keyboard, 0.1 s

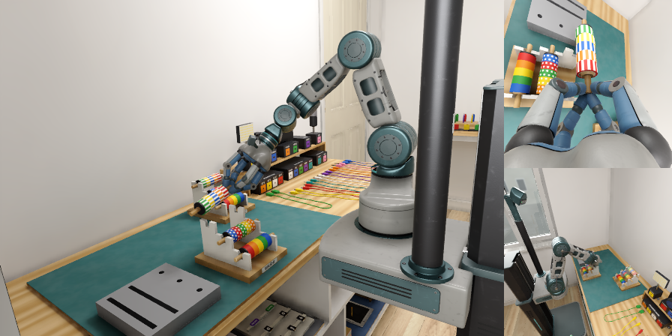R -82 316 981, -66 69 -28, -36 3 93, 3, tips 0 -15 157, 17 0 157, 0 7 153, -10 0 153. Base. Camera 1294, -2 26 97, 100 7 0

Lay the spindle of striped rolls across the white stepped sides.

> d7 f4 w7 k3 e1 j1 x3
